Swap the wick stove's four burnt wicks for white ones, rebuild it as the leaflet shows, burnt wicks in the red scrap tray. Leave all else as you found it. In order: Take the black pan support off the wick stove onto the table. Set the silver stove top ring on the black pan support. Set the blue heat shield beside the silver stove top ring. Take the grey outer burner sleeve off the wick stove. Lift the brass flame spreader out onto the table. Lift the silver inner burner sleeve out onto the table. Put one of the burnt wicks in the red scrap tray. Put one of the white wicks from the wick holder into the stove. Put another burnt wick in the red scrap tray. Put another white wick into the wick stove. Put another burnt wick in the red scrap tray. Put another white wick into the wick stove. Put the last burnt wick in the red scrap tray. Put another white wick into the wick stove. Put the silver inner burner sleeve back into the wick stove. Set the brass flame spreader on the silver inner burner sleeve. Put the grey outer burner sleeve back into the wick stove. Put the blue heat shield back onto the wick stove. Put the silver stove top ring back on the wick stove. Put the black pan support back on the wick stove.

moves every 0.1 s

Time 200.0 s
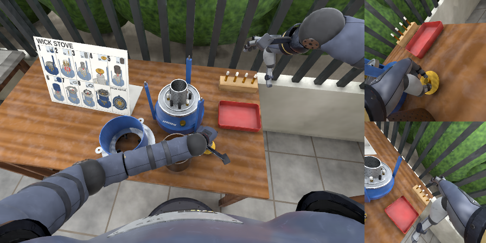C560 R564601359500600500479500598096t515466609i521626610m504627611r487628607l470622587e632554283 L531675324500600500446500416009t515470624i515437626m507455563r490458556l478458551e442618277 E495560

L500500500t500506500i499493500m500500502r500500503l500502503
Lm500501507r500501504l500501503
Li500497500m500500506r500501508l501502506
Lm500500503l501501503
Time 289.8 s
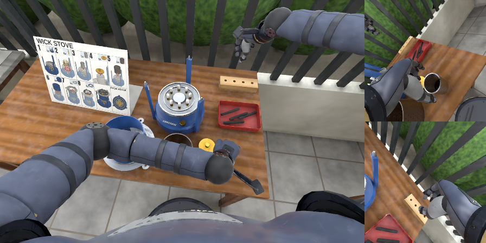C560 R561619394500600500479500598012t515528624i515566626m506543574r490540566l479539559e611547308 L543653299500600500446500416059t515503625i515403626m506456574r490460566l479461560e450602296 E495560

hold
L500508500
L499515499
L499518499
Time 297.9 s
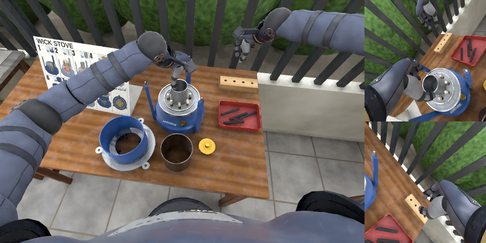C560 R561619394500600500479500598012t515528624i515566626m506544574r490540566l479539559e611547308 L504617363500600500446500416042t515492624i515414626m506456574r490460566l479461559e422586302 E495560

L524475465t500489500i500511500
L529484459t500489500i500511500
L530491458t500491500i500512500
L529500460t500491500i500506500e517505502
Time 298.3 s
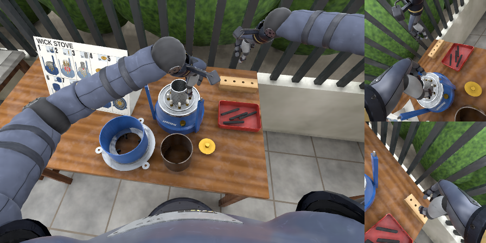C560 R561619394500600500479500598012t515528624i515566626m506544574r490540566l479539559e611547308 L515611348500600500446500416026t515481624i515426626m506456574r490460566l479461559e427586304 E495560

L526507463t500498500i500505500
L522515468t500497500
L519523472i501505499
L516534477t501493498i501509498m500500498r500500498l500500499
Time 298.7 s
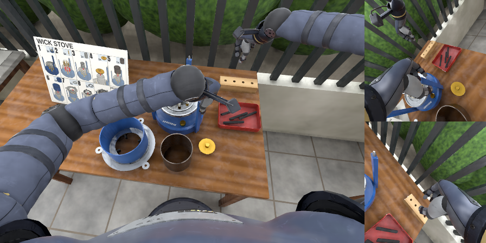C560 R561619394500600500479500598012t515528624i515566626m506544574r490540566l479539559e611547308 L526619332500600500446500416018t515477625i515432625m506456574r490460566l479461559e434591302 E495560

L514541480t500498500i500501500m500500501r500500501l500500501
L511547484i500497500m500500501r500500501
L508551487i499495501r500500501l500500501e503520485
L506553490t500501500e502518485
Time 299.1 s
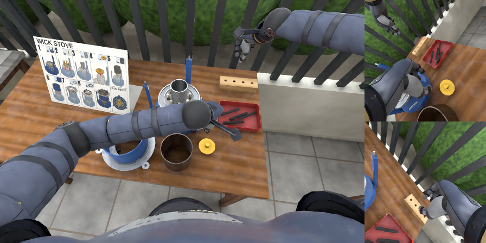C560 R561619394500600500479500598012t515528624i515566626m506544574r490540566l479539559e611547308 L530640326500600500446500416017t515475624i515431625m506456575r490460566l478461560e436601296 E495560

L504552494e502518484
L503552496e503517483
L502550497e503515484
L501540498e503512488
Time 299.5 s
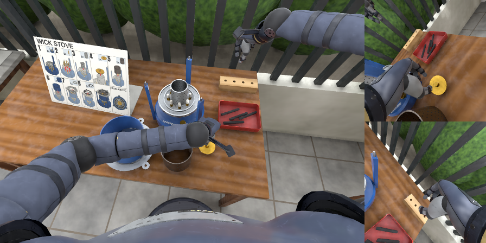C560 R561619394500600500479500598012t515528624i515566626m506544574r490540566l479539559e611547308 L531662324500600499446499416017t515475624i515430625m506456575r490460566l478461560e438608289 E495560

L500528499e503508492
L499514500
L499505500
hold
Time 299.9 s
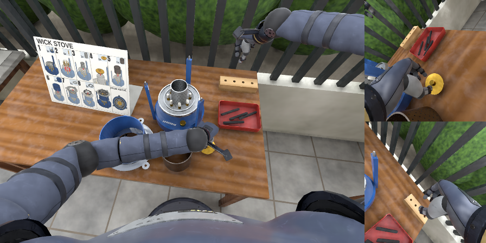C560 R561619394500600500479500598012t515528624i515566626m506544574r490540566l479539559e611547308 L531667324500600500446500416017t515475624i515430625m506456575r490460566l478461560e438610287 E495560

hold
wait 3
L500506500
L500513499
L500515499
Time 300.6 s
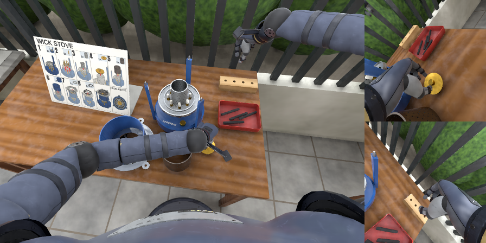C560 R561619394500600500479500598012t515528624i515566626m506544574r490540566l479539559e611547308 L531669324500600500446500416017t515475624i515430625m506456575r490460566l478461560e439611286 E495560

L500514500t500496500i500505500
L500511500t500495500
L500508500i500506500
L500505500t500496500i501506500
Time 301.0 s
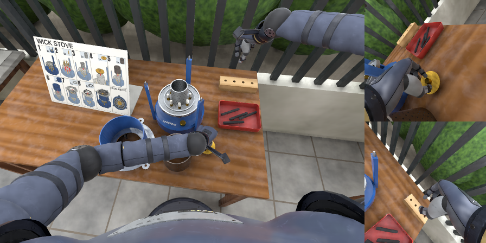C560 R561619394500600500479500598012t515528624i515566626m506544574r490540566l479539559e611547308 L531675324500600500446500416011t515471624i515435626m506456575r490460566l478461560e440612285 E495560

Lt500496500i501506500
Li501506500
Lt500499500i500502500
Lt500497499i500506498m500500499l501500499
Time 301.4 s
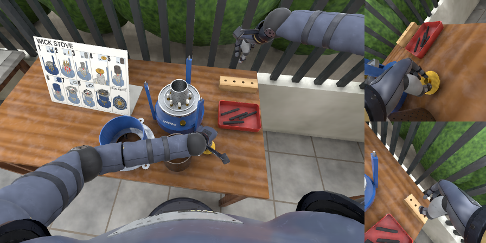C560 R561619394500600500479500598012t515528624i515566626m506544574r490540566l479539559e611547308 L531675324500600500446500416007t515469625i516439626m506456575r490460566l478461560e440612284 E495560

Lt500491497i501510496m500500497r500500497l501500497
Lt501487496i502513495
Li502511496m500500497r500500497
L500498500i502512496m500500497r500500497l501500497
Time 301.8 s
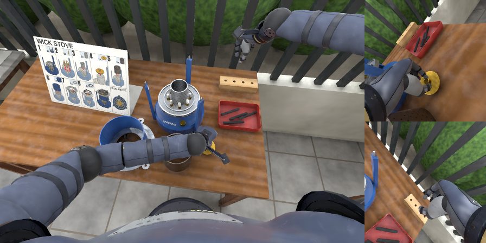C560 R561619394500600500479500598012t515528624i515566626m506544574r490540566l479539559e611547308 L531675324500600500446500416006t515469624i516441625m506456572r490460564l479461557e440612284 E495560

L500490500m500500497
L499479500m500500497r500500497
L498466499m500500497r500500497l500500498e493490511
L496456498e491487514
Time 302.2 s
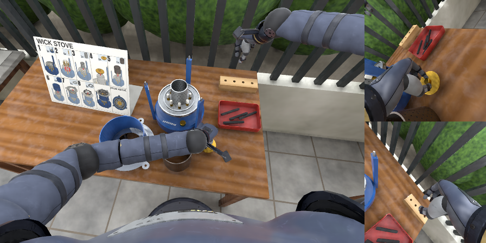C560 R561619394500600500479500598012t515528624i515566626m506544574r490540566l479539559e611547308 L531667324500600500446500416006t515469624i516441625m507456568r490460560l479461554e438610287 E495560

L491450497t502487496m500500497r500499497l500499498e487486513
L487447496e485486512
L482447496m500500497l500499498e483484512
L480448496e483483512
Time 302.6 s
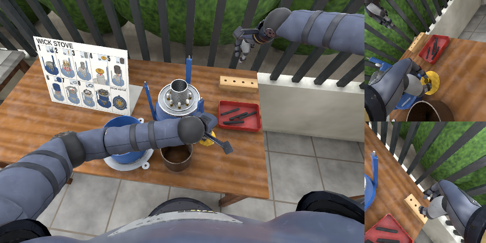C560 R561619394500600500479500598012t515528624i515566626m506544574r490540566l479539559e611547308 L526645322501600500446500416005t515468624i516441625m507456565r490459558l479460552e432604292 E495560

L479449499m500499498r499499499l500499499e483481512
L478450504e484479513
L479452511e486477514
L481456518m500500499r500499499l500499499e488476514
